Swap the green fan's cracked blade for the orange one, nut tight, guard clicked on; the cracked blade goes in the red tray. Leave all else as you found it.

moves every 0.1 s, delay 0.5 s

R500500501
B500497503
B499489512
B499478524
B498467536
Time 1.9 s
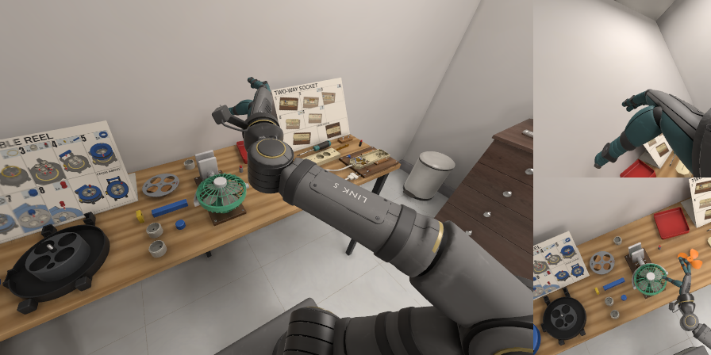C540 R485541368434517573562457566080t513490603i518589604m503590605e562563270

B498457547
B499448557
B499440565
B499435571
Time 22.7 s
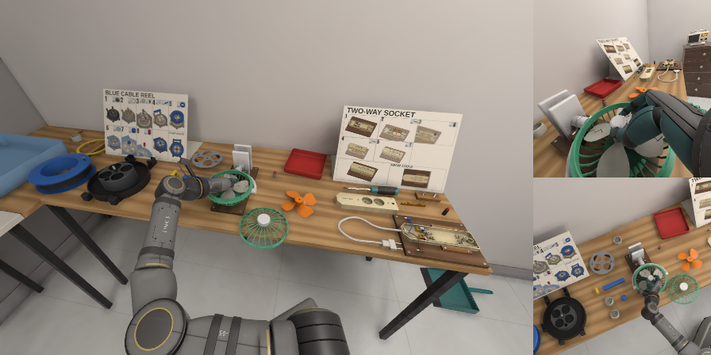C540 R467622395505557582600500494009t512527603i513560604m506537556e457608282

R507498501500474500500
R507498501500474500500
R506498501501475500500
R506499501501482500500
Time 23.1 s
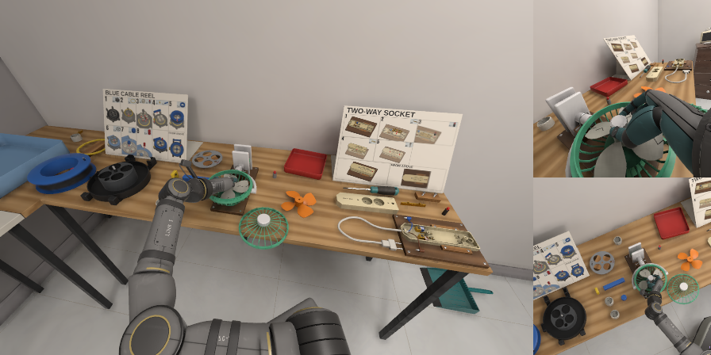C540 R467622396492557582600500509009t514527603i512560603m506537554e457604275

hold
R504499501
hold
hold
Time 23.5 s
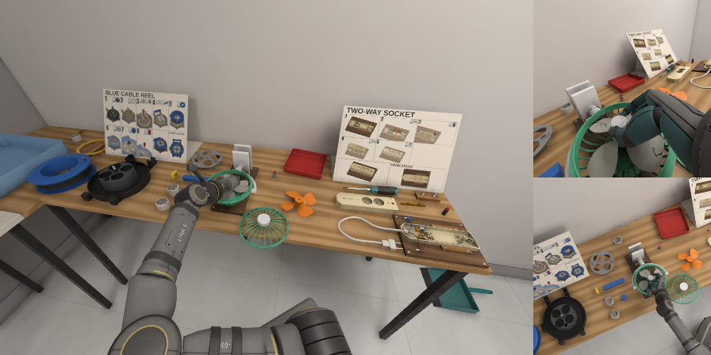C540 R467622396471558576593500536010t515526603i512559603m506538553e461592271

hold
R504498501t502528487i506467486
R504497501t500499500i501496500
Ri500501500
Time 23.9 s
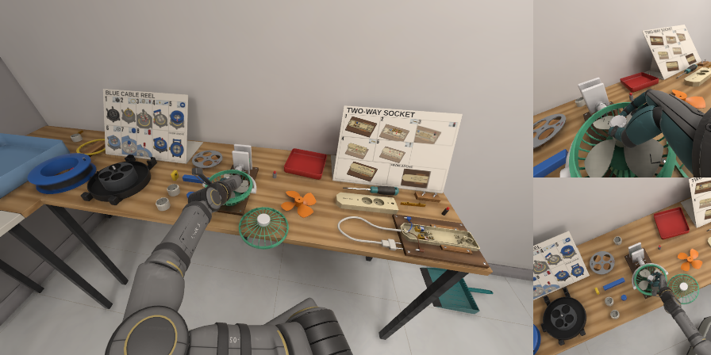C540 R467622395462557573588500547010t515526603i512559603m506538553e463586270

Rt500501499i499504500
Rt501502499i500504500
R501499501t501501499i500503500
R499500505i500501500
R498501510i500499500
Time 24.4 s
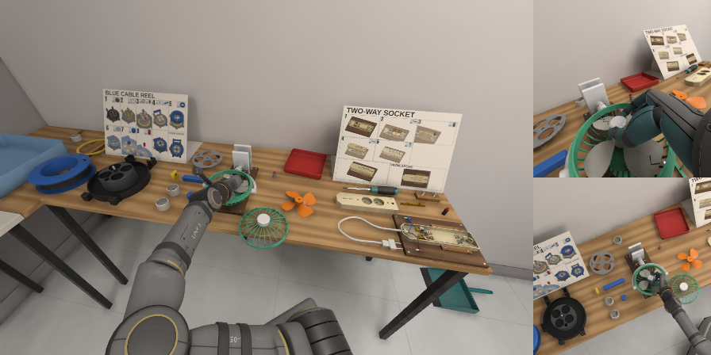C540 R468622395462557573588500547013t514522604i513558603m506538553e463585270

R507500513500501500500i500497500
R517500511500502500500t500502499i500496500
R524501497t500502499i500496500
R524503482500503500500t500506498
